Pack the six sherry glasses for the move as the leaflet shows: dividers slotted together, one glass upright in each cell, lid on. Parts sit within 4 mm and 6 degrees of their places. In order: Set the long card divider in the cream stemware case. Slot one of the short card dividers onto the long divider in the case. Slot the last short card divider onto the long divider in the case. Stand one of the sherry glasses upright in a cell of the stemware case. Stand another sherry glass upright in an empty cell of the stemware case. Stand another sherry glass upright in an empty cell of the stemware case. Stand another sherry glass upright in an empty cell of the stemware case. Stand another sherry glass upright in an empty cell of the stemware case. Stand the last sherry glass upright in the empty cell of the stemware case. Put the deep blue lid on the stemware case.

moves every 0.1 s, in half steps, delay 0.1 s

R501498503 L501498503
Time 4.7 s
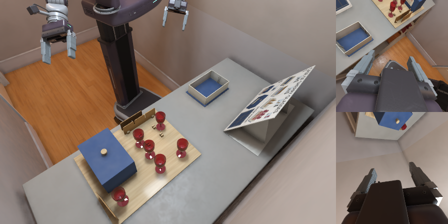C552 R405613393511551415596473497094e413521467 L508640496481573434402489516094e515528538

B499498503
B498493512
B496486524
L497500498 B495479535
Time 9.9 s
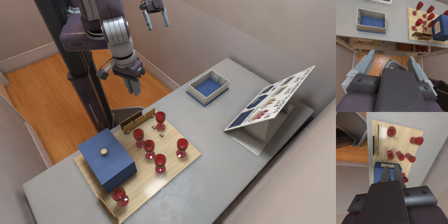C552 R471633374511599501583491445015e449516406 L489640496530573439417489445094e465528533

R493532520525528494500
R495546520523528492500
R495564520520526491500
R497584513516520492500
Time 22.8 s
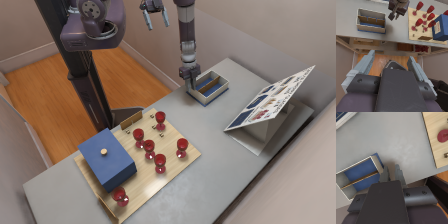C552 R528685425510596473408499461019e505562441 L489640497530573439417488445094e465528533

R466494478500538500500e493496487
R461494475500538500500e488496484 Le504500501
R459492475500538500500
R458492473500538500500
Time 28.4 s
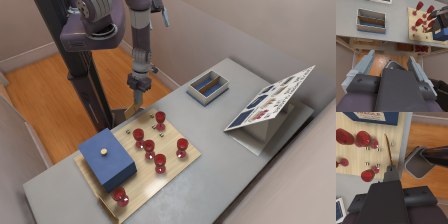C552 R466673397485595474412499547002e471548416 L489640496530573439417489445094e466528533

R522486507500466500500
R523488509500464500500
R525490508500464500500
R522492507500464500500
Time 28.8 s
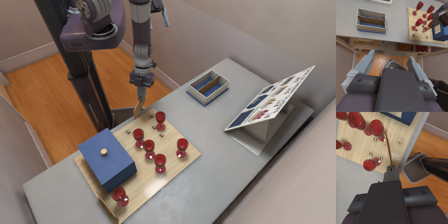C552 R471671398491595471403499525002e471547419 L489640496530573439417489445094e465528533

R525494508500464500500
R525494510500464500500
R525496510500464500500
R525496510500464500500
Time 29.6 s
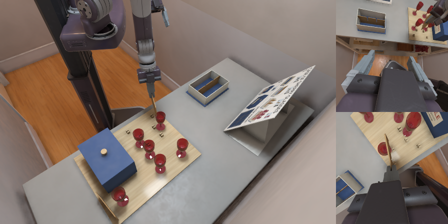C552 R483670402509595471406499467002e470546424 L489640496530573439417489445094e465528533

R527500516500464500500
R529502516500464500500
R529502517500464500500
R529502517500464500500
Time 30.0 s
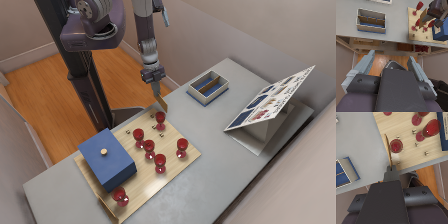C552 R490671405516595475419498442002e470547425 L489640496530573439417489445094e465528533

R530502519500464498500
R530502521500464500500
R532502521500464500500
R532502521502462500500
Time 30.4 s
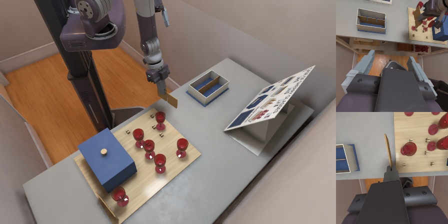C552 R497672410522595480437498422002e471549427 L489640496530573439417489445094e465528533

R533502525502462500500e497512505
R536502528501464498500e507510504
R539504532501464498500e514510507
R546504536500464500500e517512512
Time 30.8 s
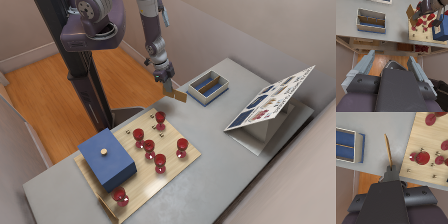C552 R505673415527595488462499408002e472551428 L489640496530573439417489445094e465528533

R562508550500466500500e524518523 Le498500500
R576510564502470500500e543520531
R582512572502480500500e559518537
R582514574e568520541
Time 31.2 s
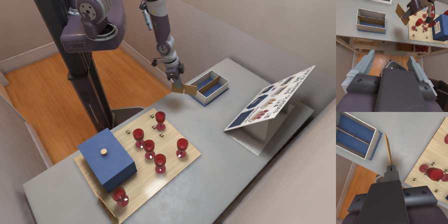C552 R519675426528596495485499401002e482555434 L489640496530573439417489445094e465528532

R575514570501512498500
R567510562501528498500
R554508550500534498500
R544506543500536498500
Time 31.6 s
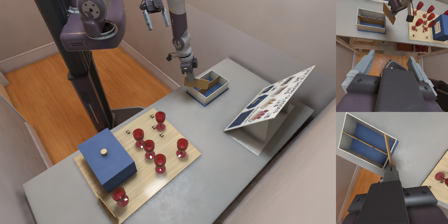C552 R535679439528596491474499404002e500557445 L489640497530573439417489445094e466528532

R538506536502538500500
R533506533502538500500
R530506530501536498500
R530506528501536498500
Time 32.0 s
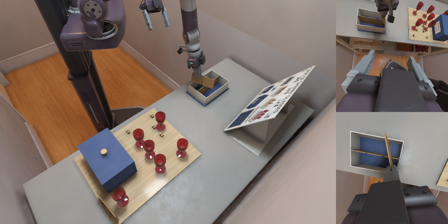C552 R543681446524596484448498415002e507560454 L489640497530573439417489445094e466528532

R525504525502534500500
R520504522502530500500
R512502516500522500500
R506500509500516500500
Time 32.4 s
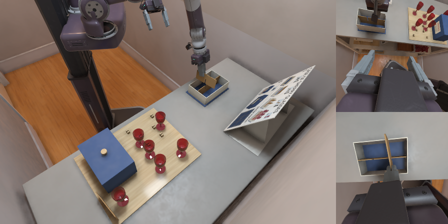C552 R548682451519596479429499430002e508564458 L489640497530573439417489445094e466528532

R503498505
hold
hold
hold
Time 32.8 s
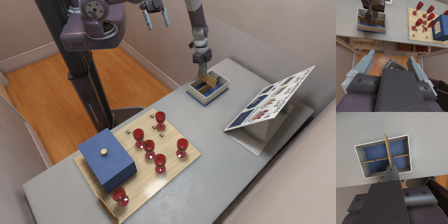C552 R549682452518596478426499433002e508565459 L489640497530573439417488445094e466528532

hold
hold
R495498497
hold
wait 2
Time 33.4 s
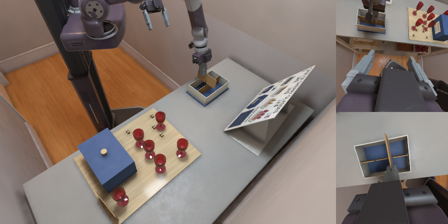C552 R549682452518596478426499433002e508564458 L489640497530573439417488445094e466528532

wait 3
R500512498
R501524496500502500500
R501524496
R500522498
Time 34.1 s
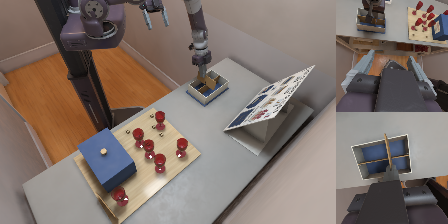C552 R549686451518596477425498434002e508567458 L489640497530573439417489445094e466528532

R498520500
R498520500
R498520500
R498522500
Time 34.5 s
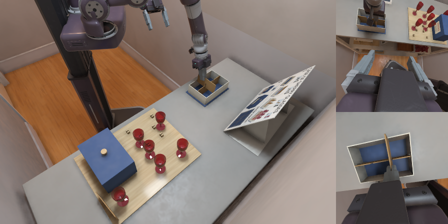C552 R549692451518596477425498434002e510573458 L489640497530573439417489445094e466528532

R498520500
R498520499
R498522500
R498528500
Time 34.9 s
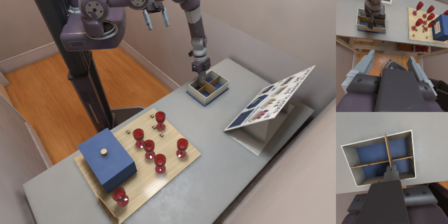C552 R549696451518596477425499434002e510577458 L489640497530573439417489445094e466528532

R498528500
R498524500
R498514500
hold
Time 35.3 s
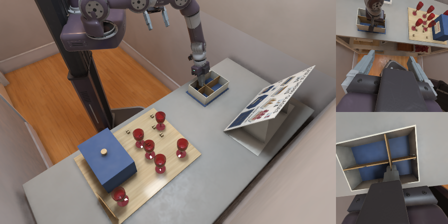C552 R549702452518596477425499434002e510583459 L489640497530573439417489445094e466528532

hold
hold
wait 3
R498502499500500500514
hold
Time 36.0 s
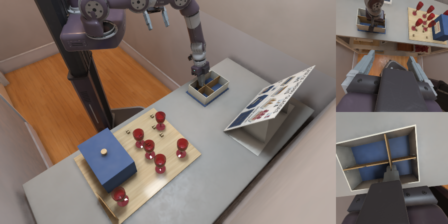C552 R549702452518596477425499434003e510583459 L489640497530573439417489445094e466528533

hold
R498498500
R496484501
R498462500
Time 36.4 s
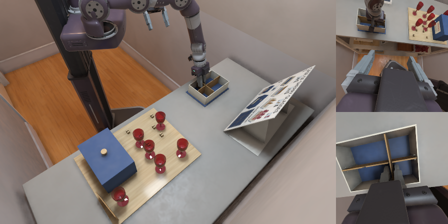C552 R549702451518596477425499434016e510583459 L489640497530573439417488445094e466528533

R496448483500504500500
R490446451500512500500
R487454423500518500503
R482466403498524500500
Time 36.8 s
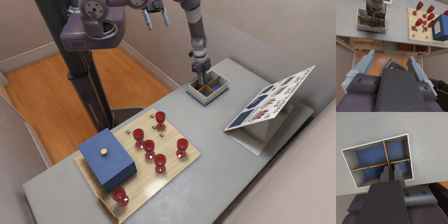C552 R548692445517596477421499438017e510571452 L489640497530573439417488446094e466528533

R478476394498526499500
R475482393498528499500
R471484394498528500500
R467486395498528500500
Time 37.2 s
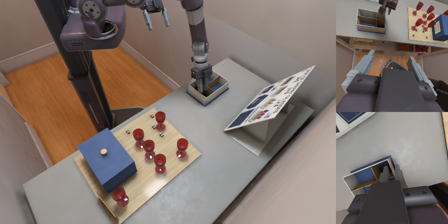C552 R544687422513595473411499455019e510566437 L489640496530573439417488445094e466528533

R466484397498526499500
R462486398498526499500
R458486399498524500500
R457486402496522501500
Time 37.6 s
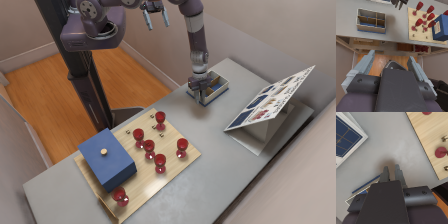C552 R537684400508595470404500473019e507564422 L489640496530573439417488445094e466528533

R453486403496520499500
R450486405498518499500
R444488407498516500500
R440488410498514500500
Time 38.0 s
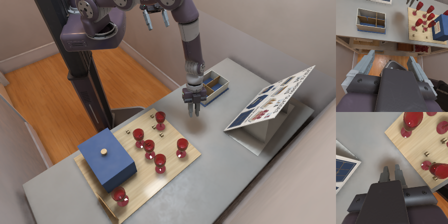C552 R527682379504595469401500487019e500561407 L489640496530573439417488445094e466528533

R439486412498510500500
R435486413496508501500
R432486416496506501500
R429486421498504500500
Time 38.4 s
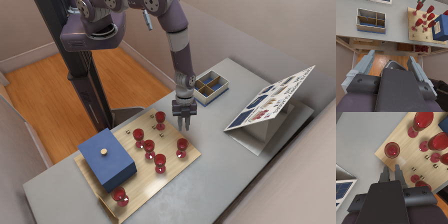C552 R513679360501595467400499495019e491559393 L489640496530573439417488445094e466528533

R425486424498502500500
R421486425
R420486429496496501500
R417484432496492501500
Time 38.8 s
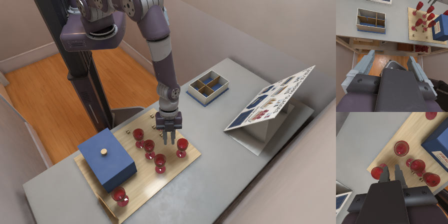C552 R497677343501594467400500495019e478557382 L489640496530573439417488445094e466528533

R416484435498490499500
R412484437498486499500
R411486442498480500500
R410484444496474501500
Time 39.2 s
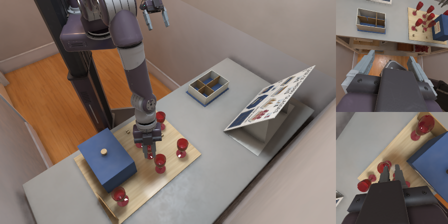C552 R479674328506594466401501485019e461556373 L489640496530573439417488445094e466528533

R409482449496470501500
R408482453498468500500
R411484458498464500500e420518501 Le501500498
R417488463498464500500e427524504 Le503500497
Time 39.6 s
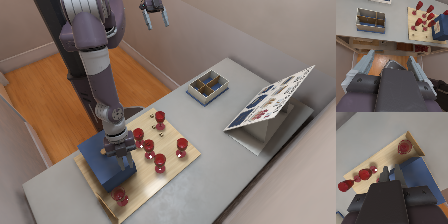C552 R460671317514593467407501462019e443558372 L489640496530573439417489445094e466528533

R424496468498464500500
R431502470498464500500
R438516474498466500500
R447532478498470500500
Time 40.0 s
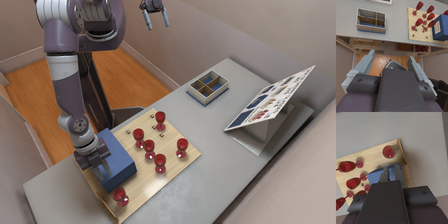C552 R444671310523593472422501438019e430566371 L489640496530573439417489445094e467528533

R464540488498478500500
R483536496498488500500
R496524499
hold
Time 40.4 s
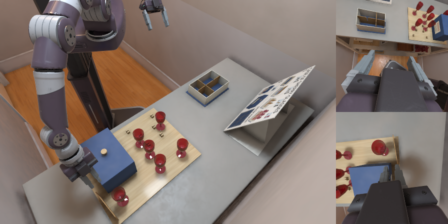C552 R437680307527593475432501427019e426575368 L489640496530573439417489445094e467528533

hold
hold
hold
hold
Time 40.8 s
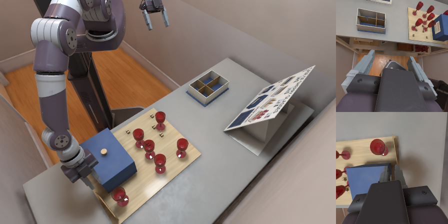C552 R437680307527593475431500427019e426575368 L489640496530573439417489445094e467528533

hold
R501498504
hold
R501498504
hold
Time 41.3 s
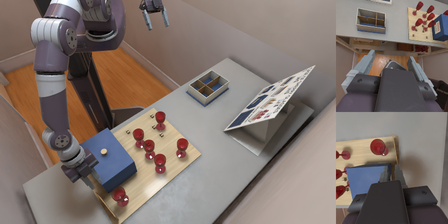C552 R438680307527593475431500428019e426575368 L489640496530573439417489445094e467528533

hold
R500498502
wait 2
R483504496
R468512489500500498500
R480528486
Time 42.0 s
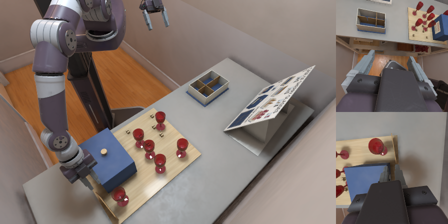C552 R434682306527593475431500427019e424577368 L489640496530573439417489445094e467528533

R499542486
R509548487
R514546488
R516544490
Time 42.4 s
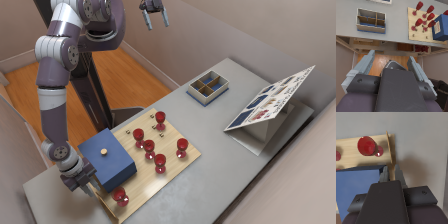C552 R435692303528593475431501427019e424589366 L489640496530573439417489445094e467528533

R514540490
R512534491
R509526494
R505514497
